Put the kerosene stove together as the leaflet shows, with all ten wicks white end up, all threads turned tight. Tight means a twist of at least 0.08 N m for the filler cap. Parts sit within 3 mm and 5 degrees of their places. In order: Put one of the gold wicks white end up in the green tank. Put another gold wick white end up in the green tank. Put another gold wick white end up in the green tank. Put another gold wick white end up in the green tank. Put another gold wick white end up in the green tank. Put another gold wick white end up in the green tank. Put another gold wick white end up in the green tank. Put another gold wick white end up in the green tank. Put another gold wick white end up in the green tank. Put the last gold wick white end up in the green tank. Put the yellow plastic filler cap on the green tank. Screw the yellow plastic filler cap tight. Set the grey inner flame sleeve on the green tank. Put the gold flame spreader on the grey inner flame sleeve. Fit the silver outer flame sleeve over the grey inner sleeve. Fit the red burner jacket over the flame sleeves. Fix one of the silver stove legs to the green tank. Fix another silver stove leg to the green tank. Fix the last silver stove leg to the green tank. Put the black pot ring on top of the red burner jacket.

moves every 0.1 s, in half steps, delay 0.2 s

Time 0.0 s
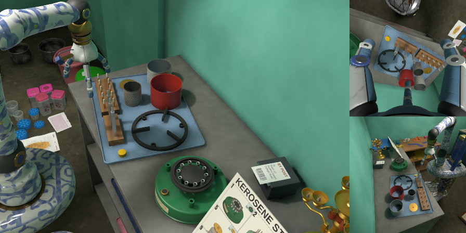C542 R434689503500600501474500597142t500418647i571541647m429541647e390620435

hold
R500494500
R500480500e500482500
R500464500e500464500
R500456500e500456500
R500456500e500458500
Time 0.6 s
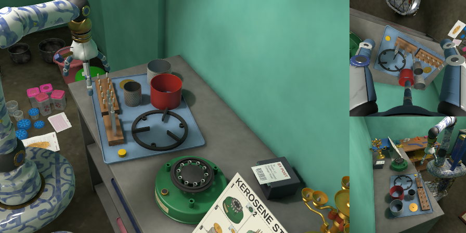C542 R434685503500600501474499597142t500418647i571541647m429541647e390616435

R500464500e500458500
R500478500e500470500
hold
hold
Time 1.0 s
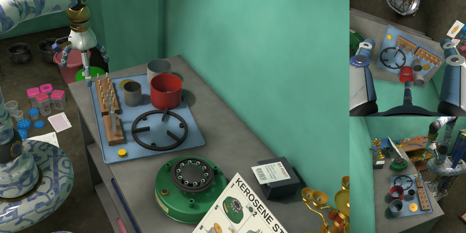C542 R434677503500600501474500597142t500418647i571541647m429541647e390607435

hold
hold
hold
B501503500
B503512500
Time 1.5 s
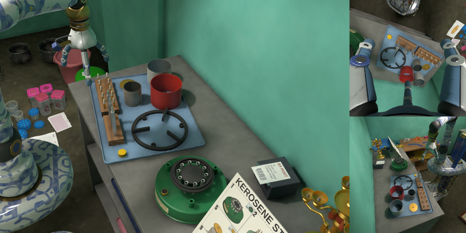C542 R434677503500600501474500597142t500418647i571541647m429541647e390607435

B505523500
B508534500
B510542500
B511546500
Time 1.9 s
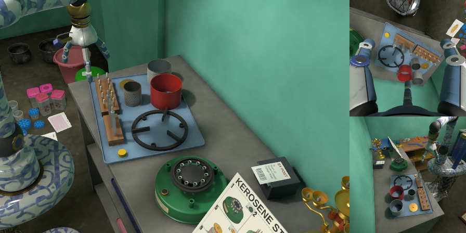C542 R434677512500600501474499597142t500418647i571541647m429541647e390607444

B511547500
R500500498 B511546501
B510542501
B509535500
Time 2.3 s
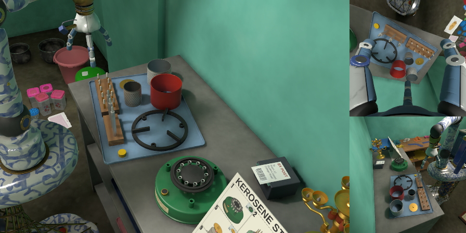C542 R433677533500600500474500597142t500418647i571541647m429541647e389607465

B506525500
B503513500
hold
R500498496
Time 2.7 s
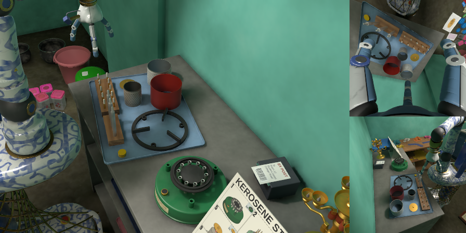C542 R433677545500600500474500597142t500418647i571541647m429541647e389607477

hold
hold
R504484500t500503500i498499500m502499500
R514468499500498500500t500508500i493496500m507496500
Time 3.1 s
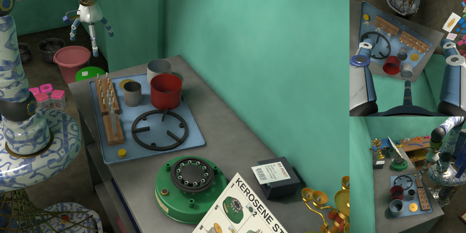C542 R433677545500600500474500597142t500418647i571541647m429541647e389607476

R528472497500496500500t500512500i490494500m510494500
R540486498500494500500t500510500i491495500m509495500
R540508498500494500500t500508500i491495500m509495500
R532534497498494500500t500506500i491495500m509495500
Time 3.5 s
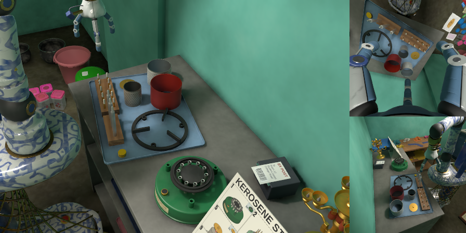C542 R440672544500600501471499596122t500431647i560535647m440535647e390608479

R524564498t500505500i491495500m509495500
R518588498500496500500t500506500i491495500m509495500
R514600499t500507500i491495500m509495500
R510604499t500507500i491494500m509494500
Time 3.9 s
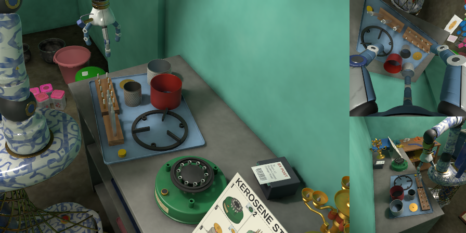C542 R444685544499600500468500595103t500437647i550529647m450529647e393609483

R506604499t500508500i490494500m510494500
R504604500t500508500i490494500m510494500
R504604500500498498500t500508500i490494500m510494500
R502604498t500508500i489494500m511494500
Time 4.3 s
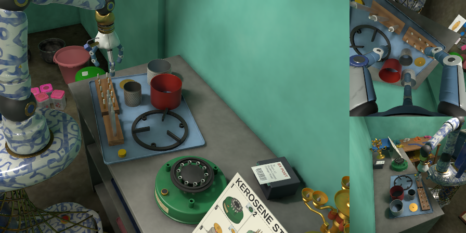C542 R446708544499600500468500595079t500447647i539522647m461522647e397611491

R500600498t500510500i489494500m511494500
R500588498t500512499i489494499m511494499e521522548
R500564500t500512499i488493499m512493499
R500540500t500512500i489494500m511494500
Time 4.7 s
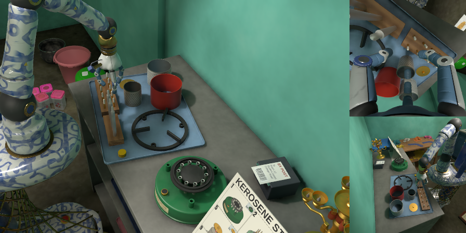C542 R446730544500600499467501594052t500459647i526515647m474515647e402615501

R500520498t500512500i491495500m509495500
Rt500511500i496497500m505497500
Rt500512500i497498500
Rt500503499i494497498m506497498
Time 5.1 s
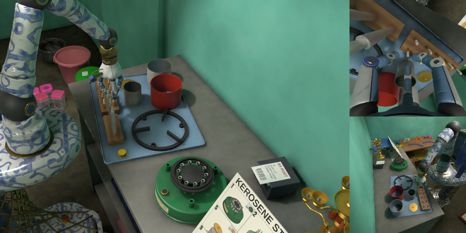C542 R446736544500600499467501594025t500474647i516509647m484509647e404617504

Rt500511495i483490491m517490491
Rt500504500i501500500m499500500
R500502500t500506498i495497497m505497497
R500510502t500498503i507505504m493505504
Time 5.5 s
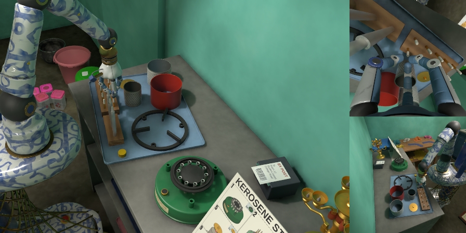C542 R446736544500600500467500594004t500485644i507503643m493503643e404617504

R502520502502500500500
R502528500t500498502i506504503
R500532500t500502500i499500501m501500501
R498528500t500505500i496498500m504498500
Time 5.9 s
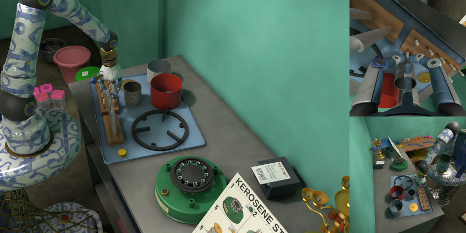C542 R447740544500600500467500594015t500483647i513507646m487507647e406618506

R500520500t500505500m505497500
Rt500505500i495497500m505497500
R500502500t500505500i496497500m505497500
Rt500501499i499499499m502499499
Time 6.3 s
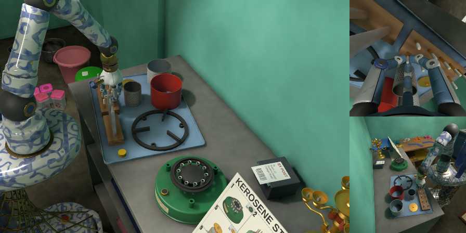C542 R447744544500600500467500594006t500488647i509506647m491505647e407620509

R500498498t500505497i493496495m507496495
R500482498t500510494i487493491m513492491
R500460498t500513493i484491489m516490489
R503432494500502500500m515491490
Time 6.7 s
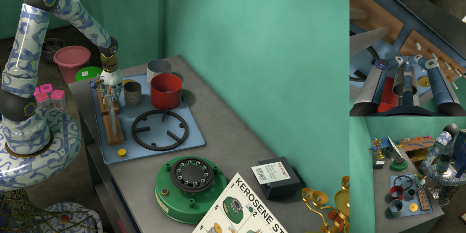C542 R447743544500600500467500594003t500490646i508505646m493504646e407619508

R511414485500506500500
R523414466500512500500
R535424445500516500500i486491491
R546440428498522502500
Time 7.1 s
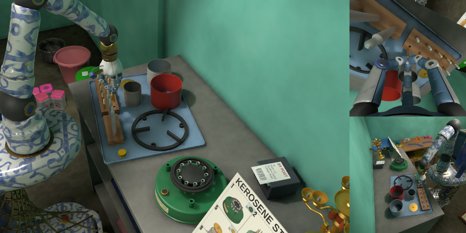C542 R449726540501600501471499596002t500490646i508505646m493504646e402613497

R553454417498524502500
R556468414500526500500
R556476410500528500500
R556484409498528500500
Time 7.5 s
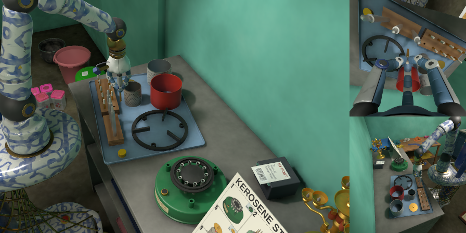C542 R460716523500600501488499599002t500490646i508505646m493504646e401610487

R558488410498526500500
R558490410498526500500e520506500
R558490408498528498500e522508504
R556490409498528498500
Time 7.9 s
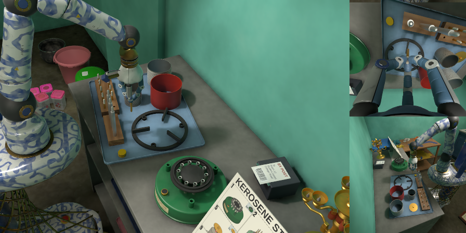C542 R473713503499600501509499600002t500490646i508505646m493504646e404611485

R558490408498528498500
R558492408500528500500
R558490410500528500500
R558490408498528498500
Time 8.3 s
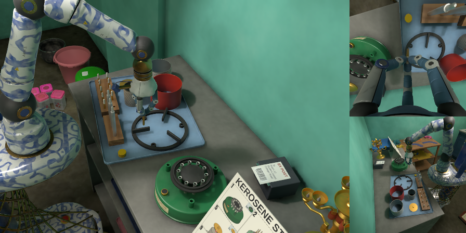C542 R486711483500600501530499595002t500490646i508505646m493504646e412613485

R558490408498526498500
R558490410500526498500
R558492408500528500500
R556494410498528500500e565538484
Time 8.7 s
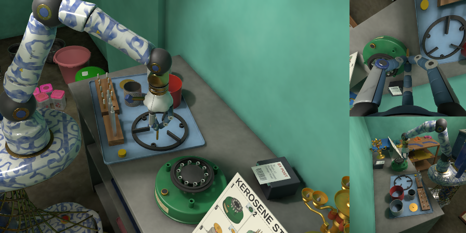C542 R499708463500600501549499587002t500490646i508505646m493504646e425619483

R554496415498526498500i487490491e562540480
R544504432500520498500e550536477
R529514449500516498500
R516520474
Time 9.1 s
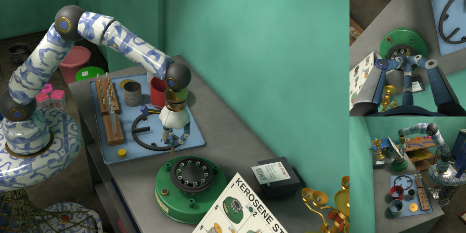C542 R510708445500600501565500576002t500490646i508504646m493504646e438627478

R505522491
R500514500
R500506500
hold
